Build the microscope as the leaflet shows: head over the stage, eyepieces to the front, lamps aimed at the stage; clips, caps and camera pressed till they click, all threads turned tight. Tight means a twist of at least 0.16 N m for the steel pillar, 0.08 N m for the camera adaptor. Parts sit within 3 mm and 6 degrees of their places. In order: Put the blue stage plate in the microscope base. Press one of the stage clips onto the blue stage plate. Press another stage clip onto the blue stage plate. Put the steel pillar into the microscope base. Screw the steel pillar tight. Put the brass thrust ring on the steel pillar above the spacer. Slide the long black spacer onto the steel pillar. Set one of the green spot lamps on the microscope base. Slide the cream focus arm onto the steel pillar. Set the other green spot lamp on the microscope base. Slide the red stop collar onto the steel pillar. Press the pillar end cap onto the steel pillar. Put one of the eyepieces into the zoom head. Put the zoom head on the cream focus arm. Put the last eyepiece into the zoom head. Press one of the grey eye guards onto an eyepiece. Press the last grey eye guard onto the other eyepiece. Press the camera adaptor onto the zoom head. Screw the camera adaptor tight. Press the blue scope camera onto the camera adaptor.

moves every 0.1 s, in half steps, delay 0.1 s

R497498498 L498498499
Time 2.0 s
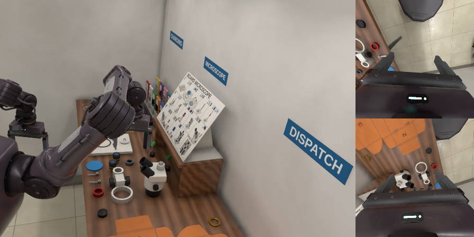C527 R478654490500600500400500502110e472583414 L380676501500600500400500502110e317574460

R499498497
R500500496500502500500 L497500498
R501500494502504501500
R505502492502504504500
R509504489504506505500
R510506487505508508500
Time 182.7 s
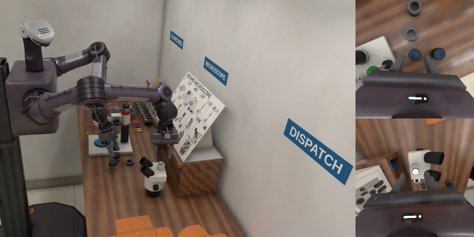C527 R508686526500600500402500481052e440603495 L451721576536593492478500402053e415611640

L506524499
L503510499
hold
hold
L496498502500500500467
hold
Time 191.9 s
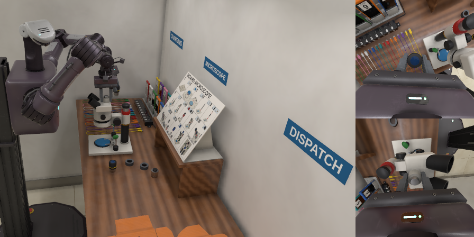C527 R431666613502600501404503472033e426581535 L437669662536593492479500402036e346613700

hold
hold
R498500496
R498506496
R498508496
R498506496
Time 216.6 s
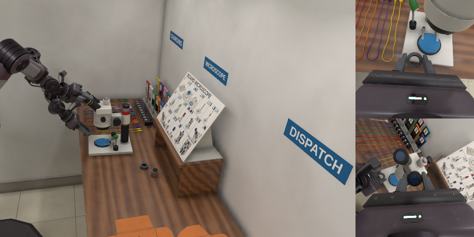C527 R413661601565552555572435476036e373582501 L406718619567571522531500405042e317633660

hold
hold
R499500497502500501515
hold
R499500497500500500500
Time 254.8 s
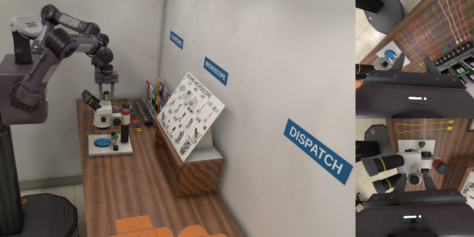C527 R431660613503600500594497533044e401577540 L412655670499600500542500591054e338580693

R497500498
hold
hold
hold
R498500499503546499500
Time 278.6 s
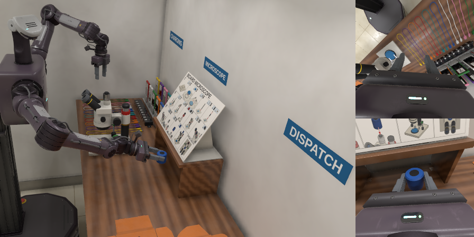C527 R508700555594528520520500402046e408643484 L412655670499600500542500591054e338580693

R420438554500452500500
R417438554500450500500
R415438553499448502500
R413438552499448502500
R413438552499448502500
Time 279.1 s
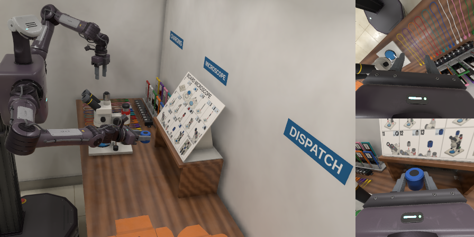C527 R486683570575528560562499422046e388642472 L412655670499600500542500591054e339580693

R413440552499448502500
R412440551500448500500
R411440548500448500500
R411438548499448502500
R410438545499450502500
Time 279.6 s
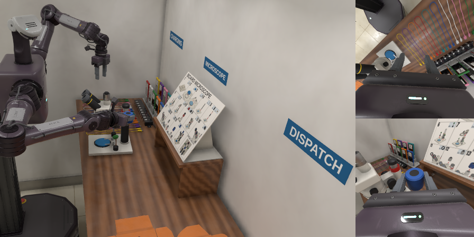C527 R462666583539528588592498460046e379643469 L412655670499600500542500591054e339580693

R410438545499452502500
R410438545499454502500
R413436545499456502500
R415438546501460503500
R418440548500464500500
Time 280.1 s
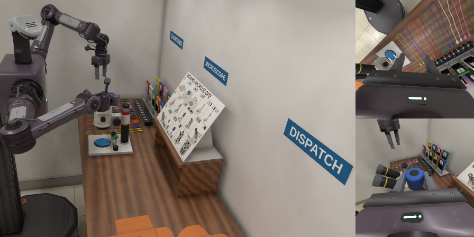C527 R438648596497529596600498503046e385640471 L412655670499600500542500591054e339580693

R424440554500466500500
R437448560500470500500e560458535
R475474560500480500500e561458538
R512498552500488500500
R530516535502494501500
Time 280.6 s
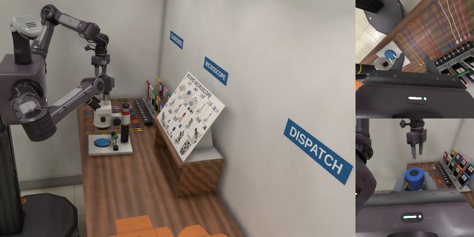C527 R424637611472529591596499529046e400631479 L412655670499600500542500591054e339580693

R533520518
R520512505
hold
hold
hold
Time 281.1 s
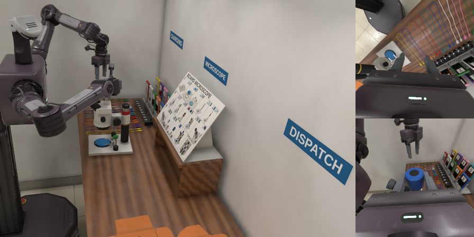C527 R430641615471529591595499531046e407629484 L412655670499600500542500591054e338580693

hold
hold
hold
hold
R494512501
R494526501
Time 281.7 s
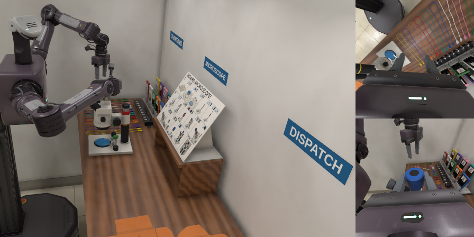C527 R430641615471529591595499531046e407629484 L412655670499600500542500591054e339580693

R497526501
R497520501
R497518501
R497516501
R497516501
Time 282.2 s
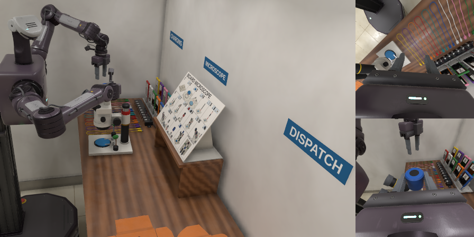C527 R430647615471529591595499531046e407631484 L412655670499600500542500591054e339580693

R497522501498500499500
hold
hold
hold
R499522502
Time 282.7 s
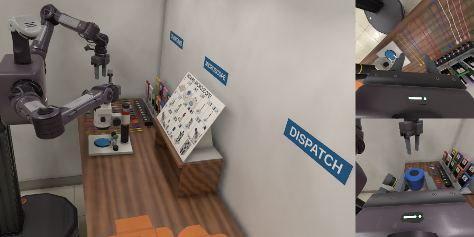C527 R430648615471527592595496531046e407632484 L411655670499600500542500591054e339580693

R499524502
R499526502
R499530502
R499530502493500503500
hold
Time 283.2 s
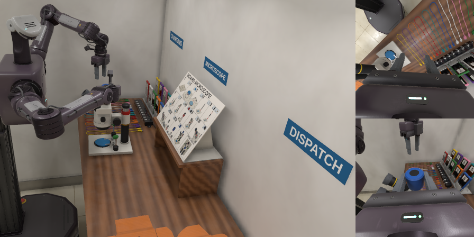C527 R430648615471526592595497531046e407632484 L411655670499600500542500591054e339580693

hold
R497514501
R496502500492500502518
R496500500
hold
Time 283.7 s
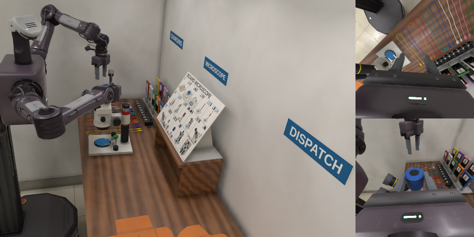C527 R430648615470527591595498531046e407632484 L412656670499600500542500591054e339580693

hold
hold
R497498501498500499500
hold
hold
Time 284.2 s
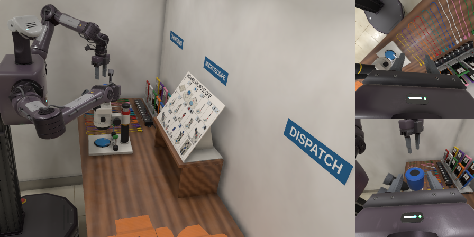C527 R430648615471529591595498531064e407631484 L412655670499600500542500591054e338580693

hold
R505490477
R513482449
R520476426
R526472413
R527470411
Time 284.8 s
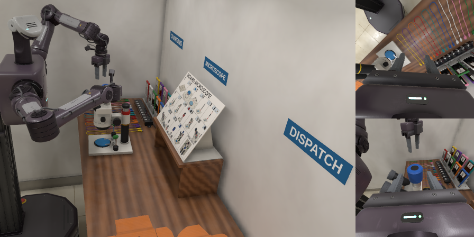C527 R433645605471529591595498531064e401633479 L412655670499600500542500591054e338580693

R523472418
R519478436
R513484456
R505490477
hold
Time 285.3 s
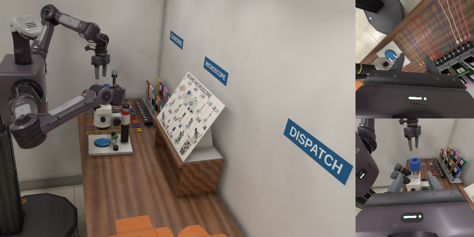C527 R440638585471529591595498531064e393636474 L412655670499600500542500591054e339580693

hold
hold
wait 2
R498500503
hold
R497500501
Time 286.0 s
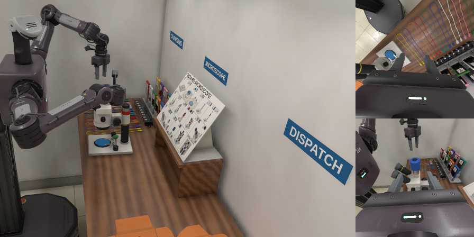C527 R440638584470529591595498531064e393636474 L412655670499600500542500591054e339580693

hold
hold
hold
hold
hold
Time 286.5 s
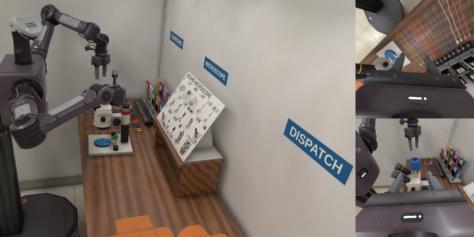C527 R440638584470529591595498531064e393636474 L412655670499600500542500591054e339580693

hold
hold
hold
hold
hold
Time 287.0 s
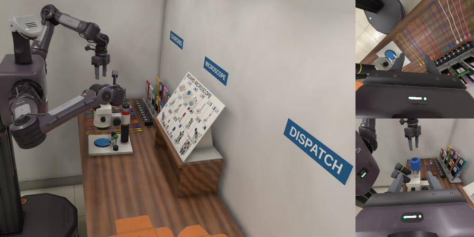C527 R440638584470529591595498531064e393636474 L412655670499600500542500591054e339580693

done
